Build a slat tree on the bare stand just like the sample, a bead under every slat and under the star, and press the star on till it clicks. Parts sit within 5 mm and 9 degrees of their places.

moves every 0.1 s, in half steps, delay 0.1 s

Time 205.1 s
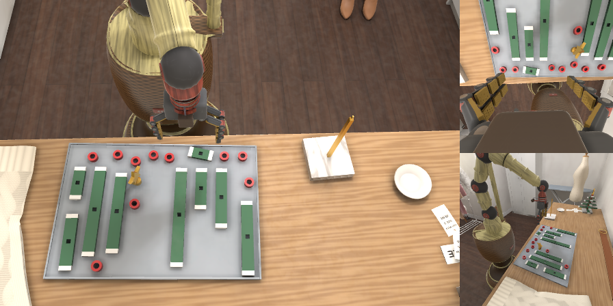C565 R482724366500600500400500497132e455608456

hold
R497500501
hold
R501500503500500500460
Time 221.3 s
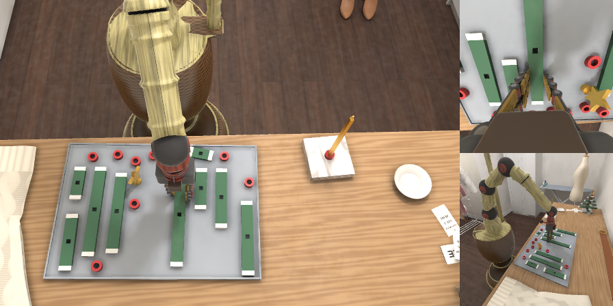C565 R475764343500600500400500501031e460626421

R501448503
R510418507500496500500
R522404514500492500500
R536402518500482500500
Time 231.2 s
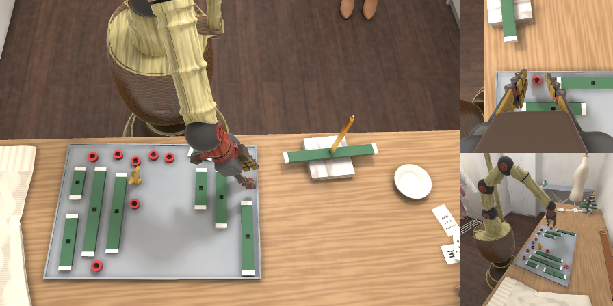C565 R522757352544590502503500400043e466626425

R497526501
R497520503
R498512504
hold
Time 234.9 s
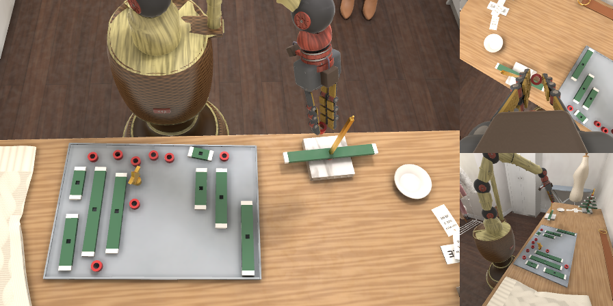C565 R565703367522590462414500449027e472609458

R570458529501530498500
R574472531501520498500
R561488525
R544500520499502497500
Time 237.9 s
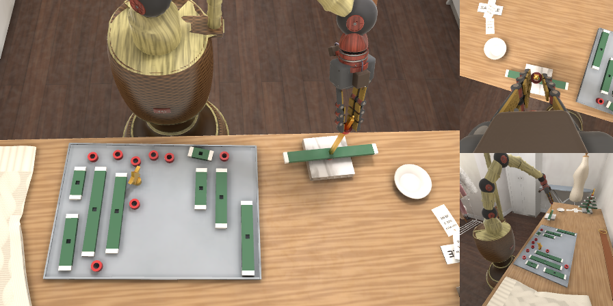C565 R582724374515590459407499464025e490617452

R497596501
R496592500
R496588500
R497570501
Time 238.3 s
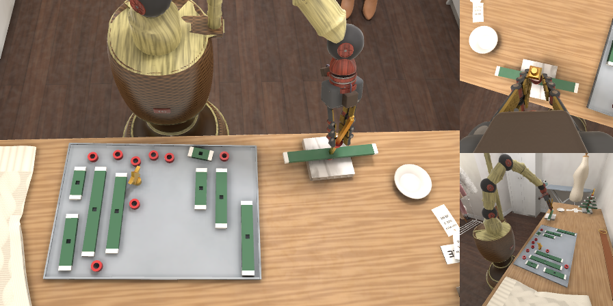C565 R582744374515590459407499464025e497623448

R497554503
R497536501
R497526503
R497510501
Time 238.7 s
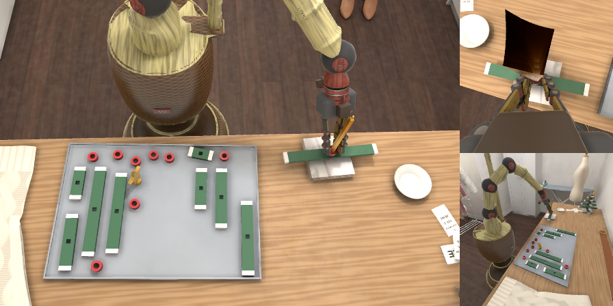C565 R582753374515590459407499464025e500627446

hold
hold
R497498501500500500518
hold
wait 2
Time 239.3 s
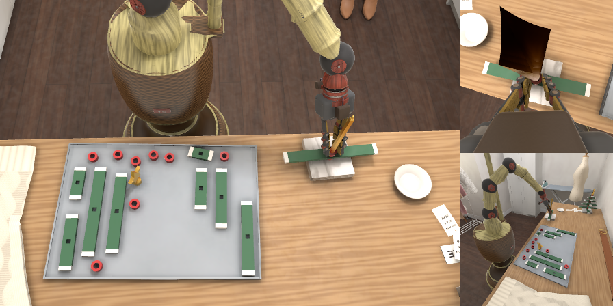C565 R582754374516590459407500464025e500627446

hold
hold
hold
hold
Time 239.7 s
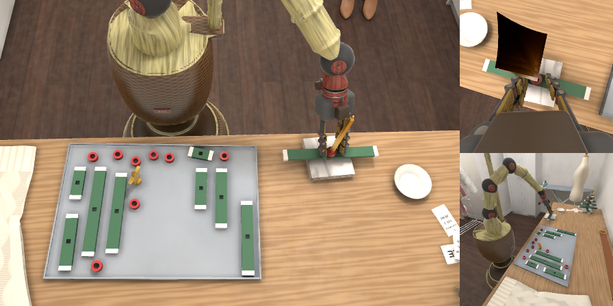C565 R582754374515590459407499464043e500627446

R497488507
R494474513
R488460527
R479456552
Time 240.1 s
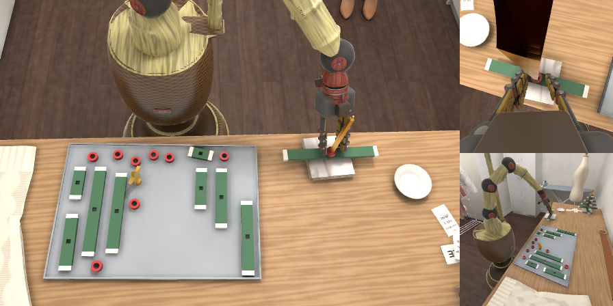C565 R581750376516590459407500464043e497624448

R466460566
R454462565
R436468546502500501500
R416476522
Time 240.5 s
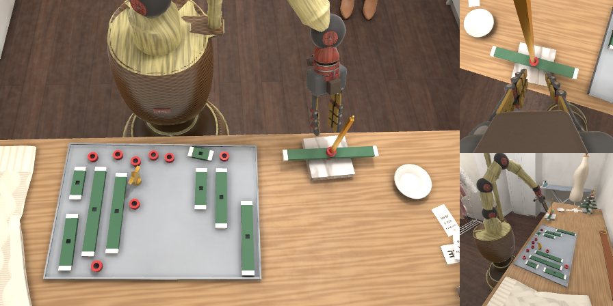C565 R572743388516590459407500464043e486617457

R400484497504502502500
R391490480505504502500
R388494472507506503500
R389496470508508506500
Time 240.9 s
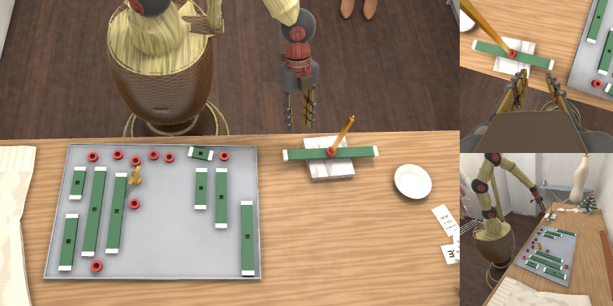C565 R551741385515591461406501465043e473613460

R389496470508510506500
R387496469511510505500
R387494469511510505500
R388494467511510505500
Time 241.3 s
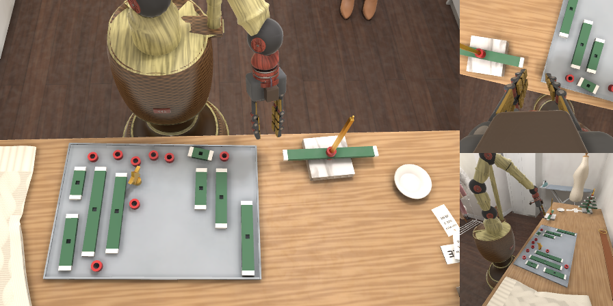C565 R528740379510594467404501471043e464610461

R388496467511510505500
R387496469511510505500
R387494469510510507500
R387494469508510506500
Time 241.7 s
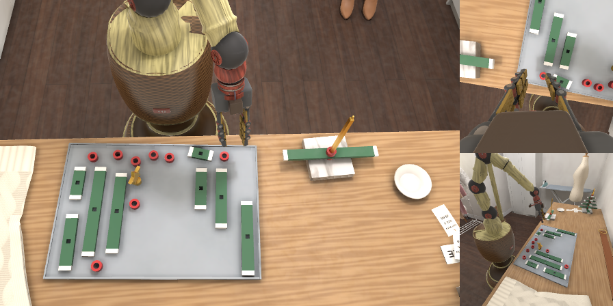C565 R505740372506596475403501478043e458609461

R387496469511512505500
R387496469511512505500
R387496469511510505500
R387494469509510504500
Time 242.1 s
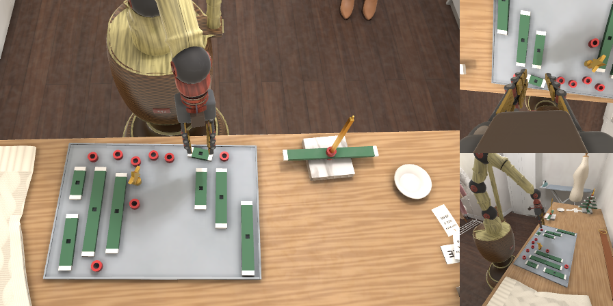C565 R482740365503598482401500485043e455609458

R387494469509510504500
R387496469511510505500
R387496469512510503500
R387498469512510503500
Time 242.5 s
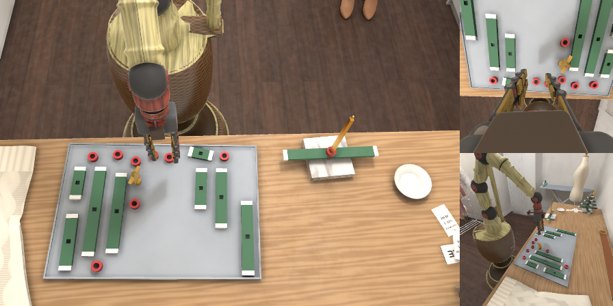C565 R460739359502599490400501491043e451609451

R387500469509510504500
R387506469509510504500
R388514472509510504500
R390524473507508503500
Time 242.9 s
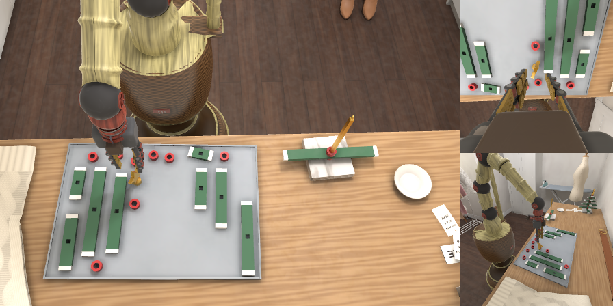C565 R437740352501600497400501498043e445612441

R397536476505504502500
R411546482504502502500
R433548488
R453540492
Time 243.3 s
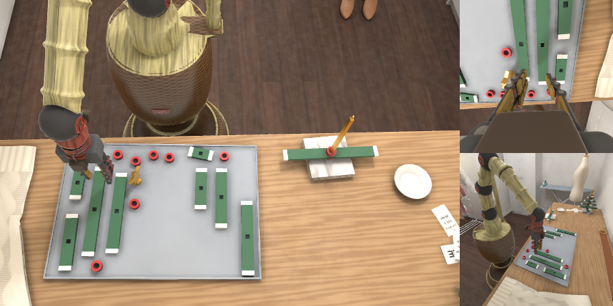C565 R419749348501600501400501500043e438618430

R473526497
hold
hold
hold
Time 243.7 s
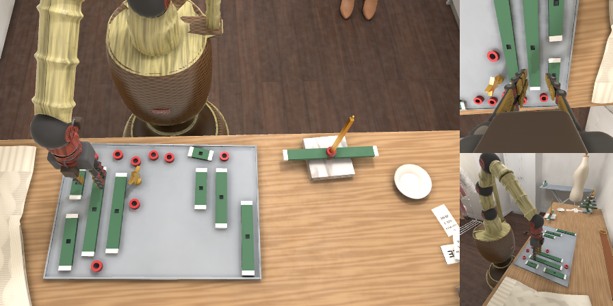C565 R415753347500600500400500500043e436619428

hold
hold
hold
R501498503
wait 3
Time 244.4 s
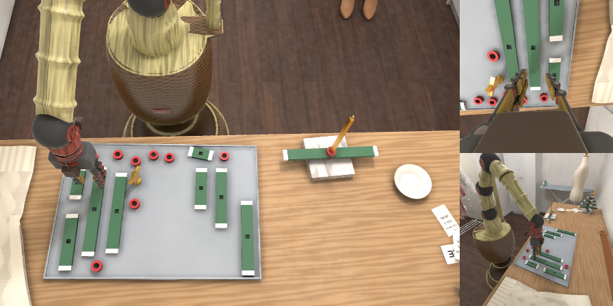C565 R416753347500600500400500500043e436619428

R506514496
R510530493
R509542495500502500500
R503540499
R499532502
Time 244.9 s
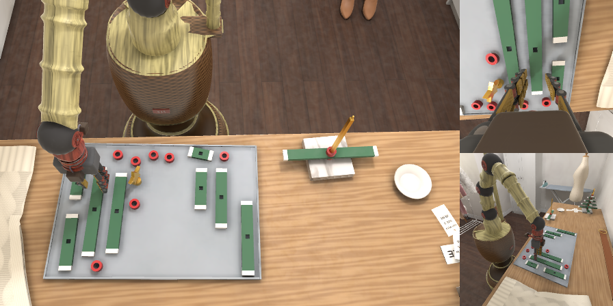C565 R417760346500600500400500501043e436623423

R499522502
R501510503
hold
hold
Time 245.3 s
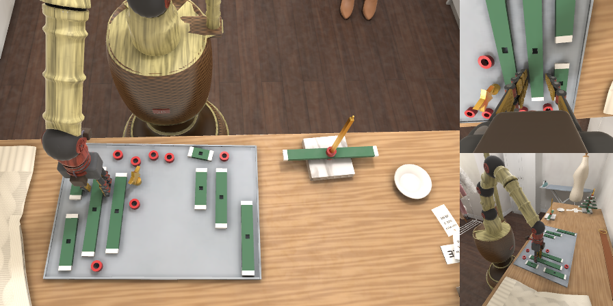C565 R417765346500600500400500501043e435624421

R499496502500500500460
R499496502500500500460
R499498502500500500460
hold
hold
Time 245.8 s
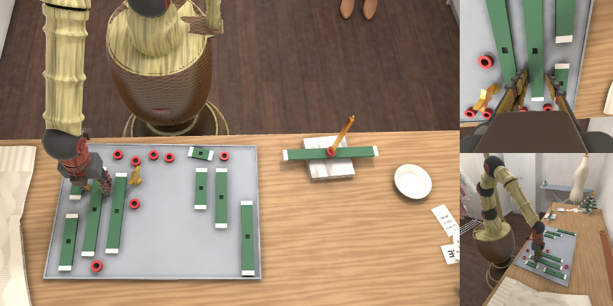C565 R417765346500600500400500501043e435624421

hold
R501496503498500499461
hold
R501496503500500500500
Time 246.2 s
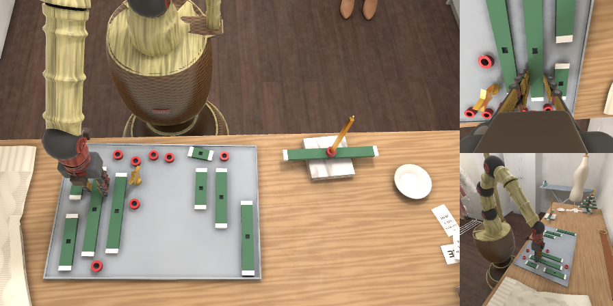C565 R417765346500600500400500501031e435624422

hold
R500496500
hold
hold
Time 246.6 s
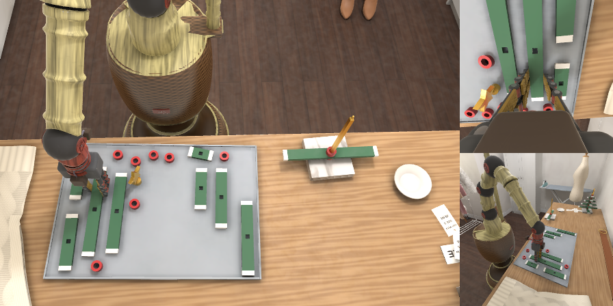C565 R417765346500600500400500501031e435624421

hold
R501472503
R507446503
R525420509
R547414517
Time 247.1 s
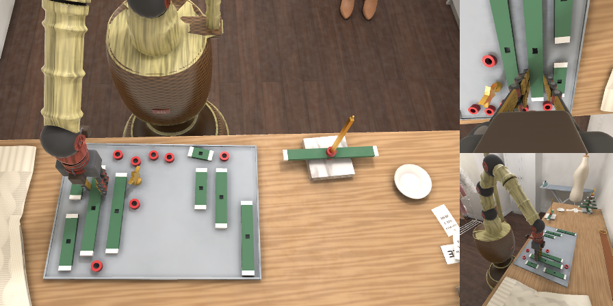C565 R418758346500600500400500501031e437620427

R572416519
R588428524500498500500
R598440526
R602446528501498498500
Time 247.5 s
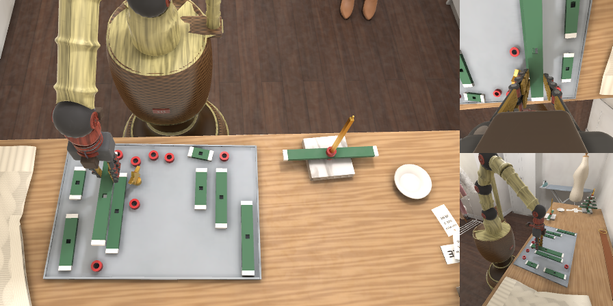C565 R433742350499600499400499500031e445613439

R603448529
R603448529501496498500
R603450529
R603450529502496496500
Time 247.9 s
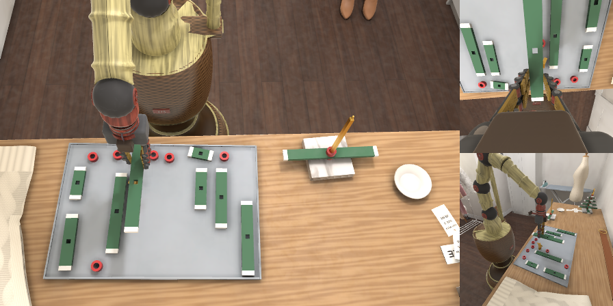C565 R455732356498600499400498499031e451610448

R603448529502496496500
R602448528
R602448528501498498500
R603450529501498498500
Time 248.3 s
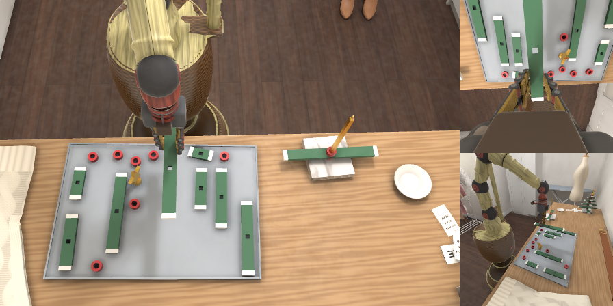C565 R476722361499600500400499497031e455608455

R603454529501496498500
R605458529
R605458529502496496500
R607462530
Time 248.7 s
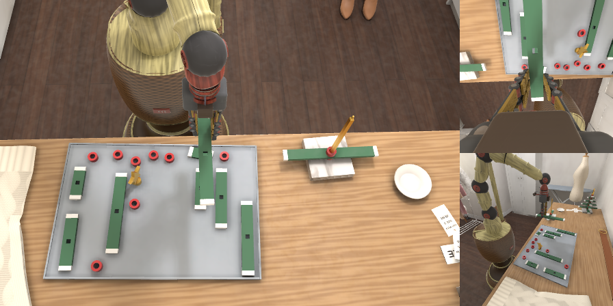C565 R498713367498600500400498495031e458607457

R607466530
R609468531501498498500
R611470530499496497500
R611474532499496497500
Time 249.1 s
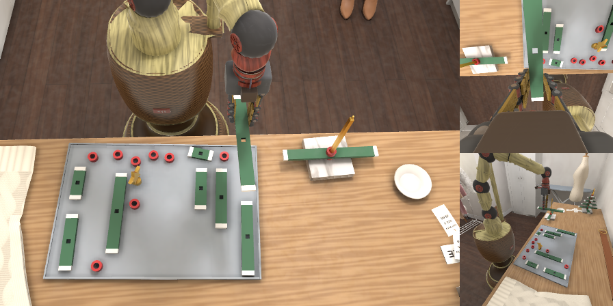C565 R520706373499600500400499493031e464607456

R609478531501496498500
R609480531
R611482530501498498500
R612486533
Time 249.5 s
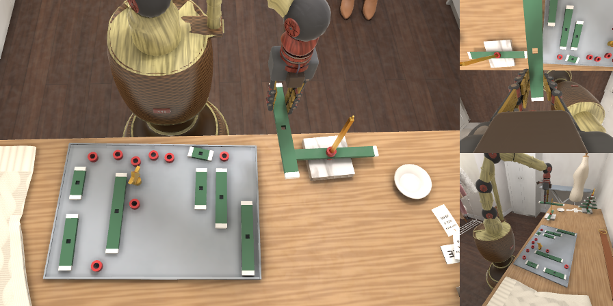C565 R543702379498600500400498490031e474610452

R612488533499498497500
R609490531
R603492529502498496500
R591494527
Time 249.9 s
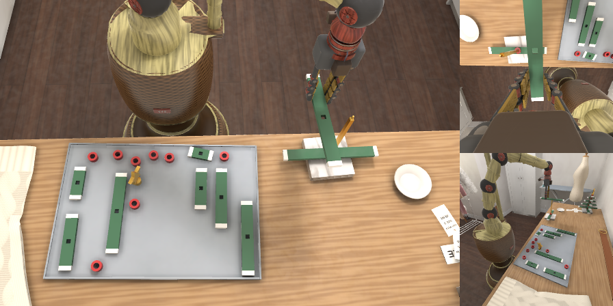C565 R567700385499600500401498489031e487614449

R572496521
R550496516499500497500
R525496509
hold
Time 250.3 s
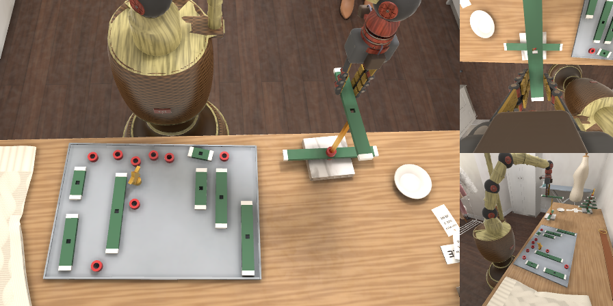C565 R581700389499600500401499489031e494617447

hold
hold
hold
hold
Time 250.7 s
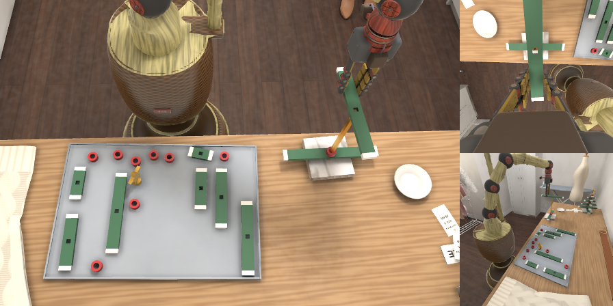C565 R581700389500600500401500489031e494617447

R497496503
hold
hold
R497496503
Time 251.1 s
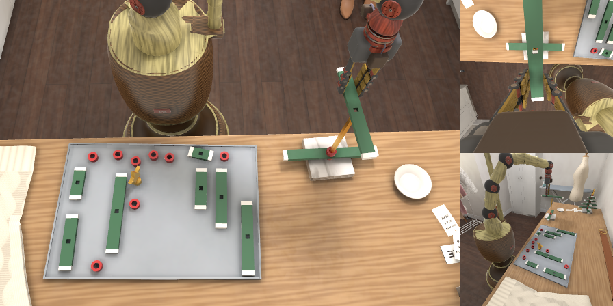C565 R581700389500600500401500489031e494617447

hold
hold
R498504499
R500514496
R500520496
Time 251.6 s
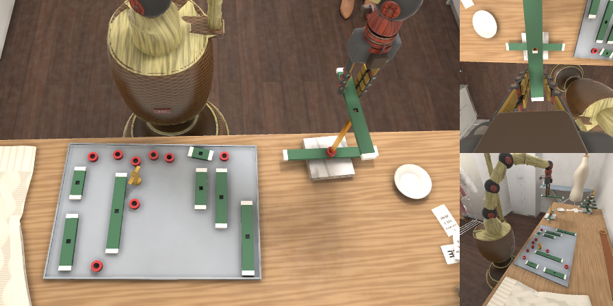C565 R581702388500600500401500489031e494618447

R498522499
R497520503
R497518503
R497510503
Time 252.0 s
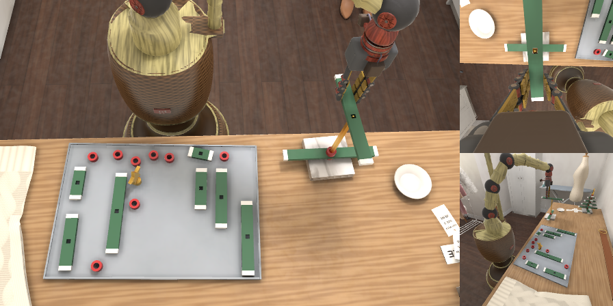C565 R581707388500600500401500489031e495619446

hold
hold
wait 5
R497508503
R497524503
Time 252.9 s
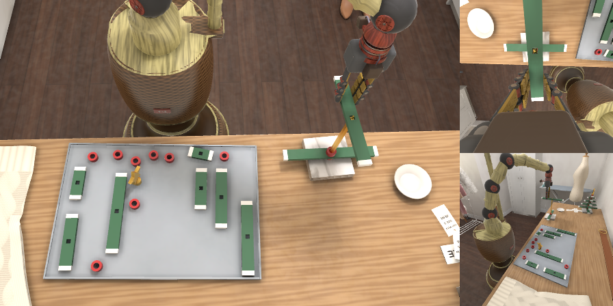C565 R581708388500600500401500489031e495619446

R497542503
R497552501
R497568501
R497580501
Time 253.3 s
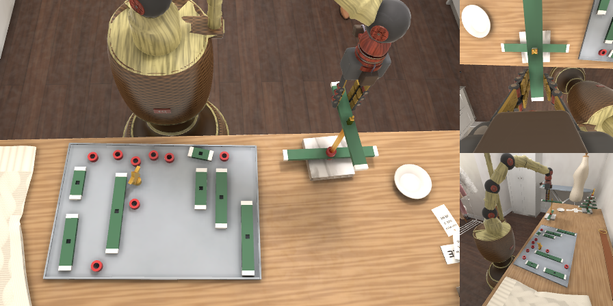C565 R581718388500600500401500489031e497621444

R499586502
R498584504
R497582503
R497578503
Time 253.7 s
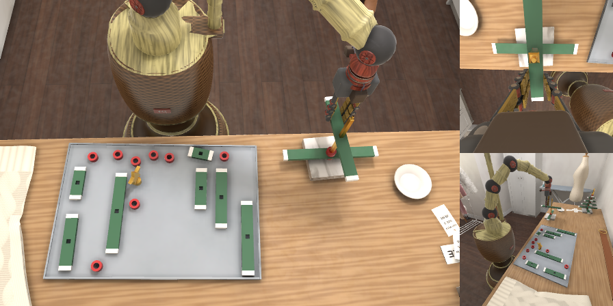C565 R581736388499600500401499489031e502625442

R497562501
R497546501
R497530501
R497522501
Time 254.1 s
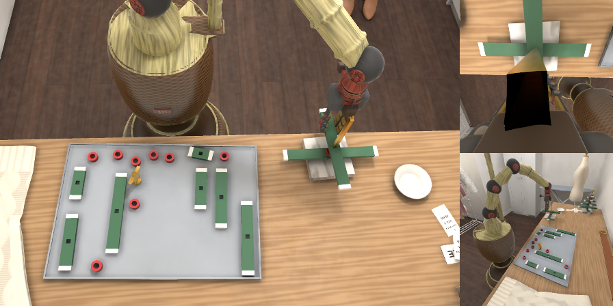C565 R581749388500600500401500489031e505629439

R497510501
hold
hold
R497496501500498500512
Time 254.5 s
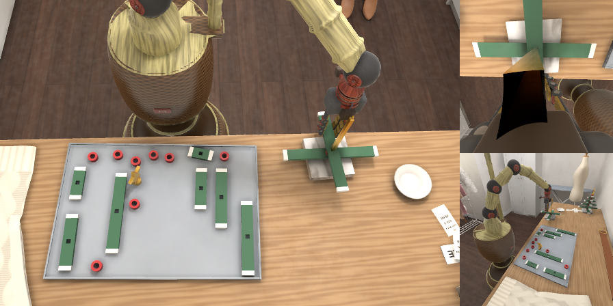C565 R581752388500600500401500489031e505630439

Re511496494
hold
R499496502
hold
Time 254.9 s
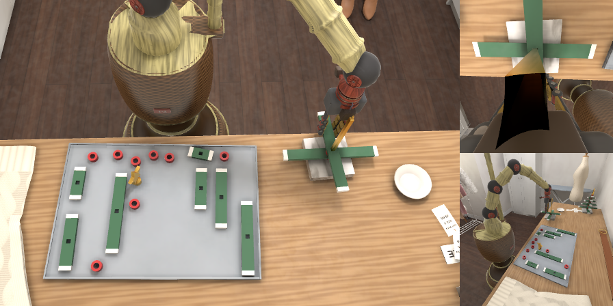C565 R581752387500600500401500488038e505629439

hold
R498494504
R496482509
R495470515
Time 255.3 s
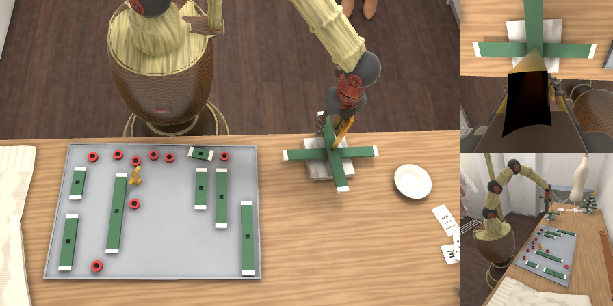C565 R581751388499600500401500488043e505628439

R489468526
R477476531
R453484521
R427490507498498499500
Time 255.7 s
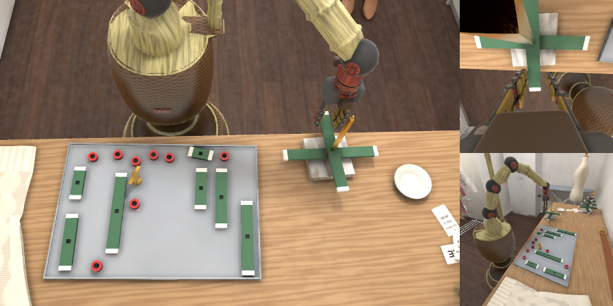C565 R576746393500600500401500488043e500624443

R404496490496494500500
R392498482492488499500
R390498477487480499500
R389500479486476498500
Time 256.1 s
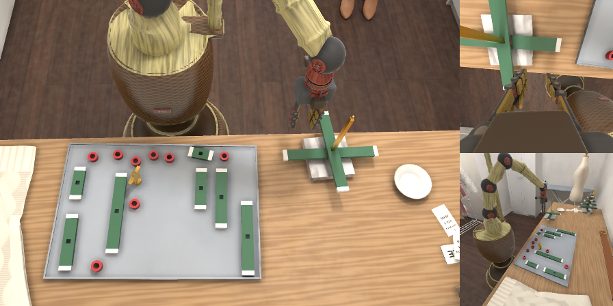C565 R555746390502600495402501480043e486617448

R390500477484474497500
R390502477484476497500
R390500477484476497500
R390500477484474497500
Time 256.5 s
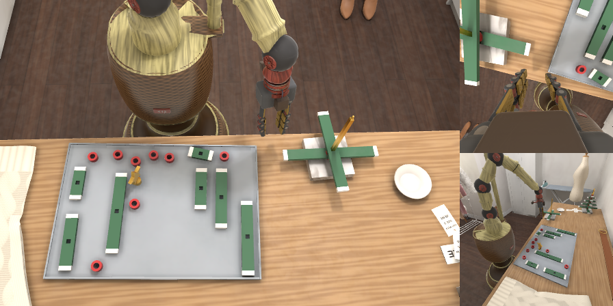C565 R532747385507598484407501463043e471612454

R388498476485474495500
R388500476485474495500
R392500478485476493500
R394502477485476493500
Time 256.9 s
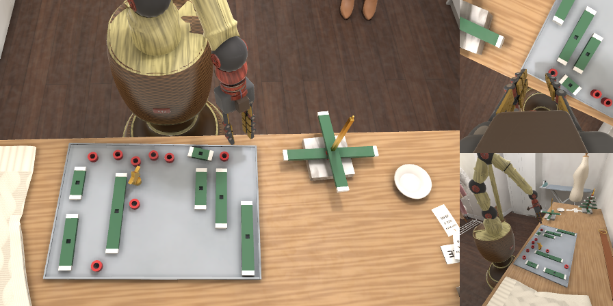C565 R510748380516596476416501446043e459609461

R398502479487478494500
R400502479487478494500
R399504481488478492500
R393506481488480492500
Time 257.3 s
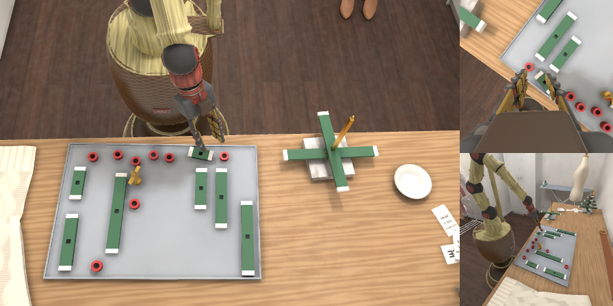C565 R489749375526592471426500433043e452611467

R394508481492484494500
R401510482495490498500
R419512486
R441510491499500502500
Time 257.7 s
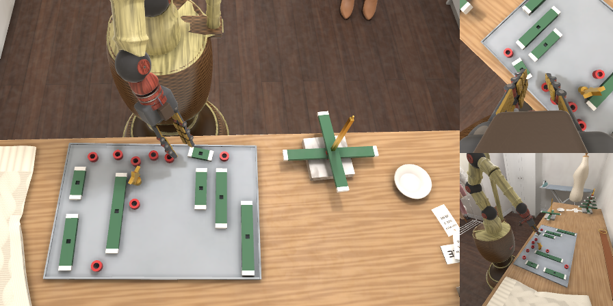C565 R469751371533590470432500427043e448616467

R465506495
hold
hold
R499496502
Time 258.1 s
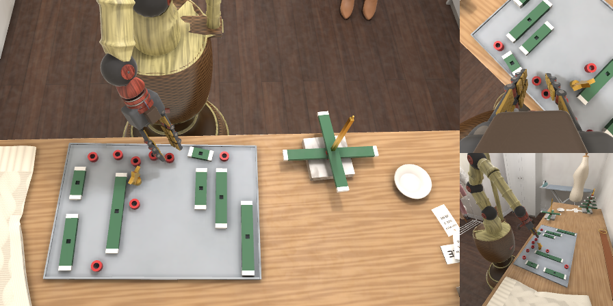C565 R465752371532590470432500427043e448616465

hold
R497508503
R496528505
R498538505
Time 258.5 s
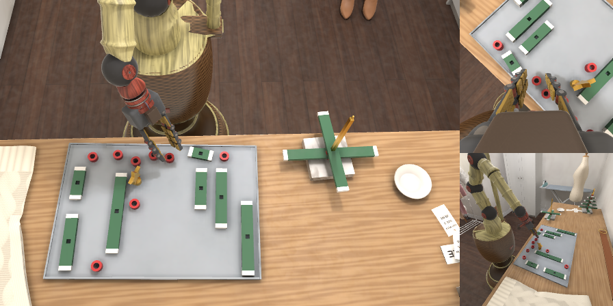C565 R465755371532590470432500427043e448617464

R499534502
R497526501
R497522503
R498512504
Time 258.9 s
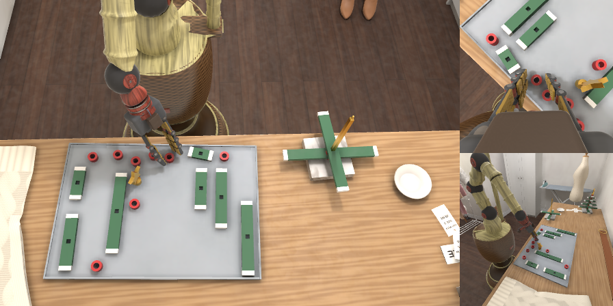C565 R465762371532590470432500427043e447620460

R499502502
hold
R499496502500500500460
R499498502500500500460
R497498501500500500460
hold
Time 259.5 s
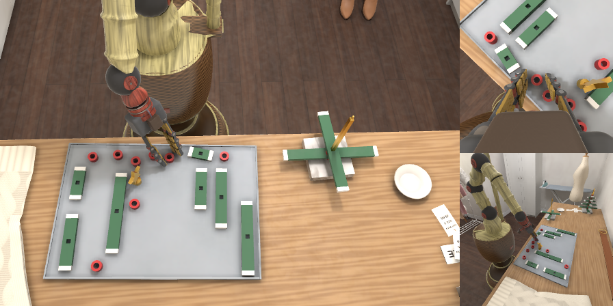C565 R465763371531590470432500427043e447621459

hold
R499496502500500500460
hold
hold
